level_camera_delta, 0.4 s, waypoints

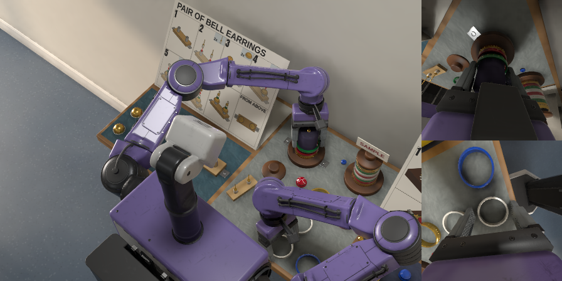R 97 1427 618, 17 97 -20, -77 0 -64, 80. L 190 1380 915, -1 97 -26, 100 0 -1, 67. Base. Camera 1445, -5 83 56, 100 7 0

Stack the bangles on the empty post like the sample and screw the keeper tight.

R500500500500500500500 L500508499500500500495 B500500500
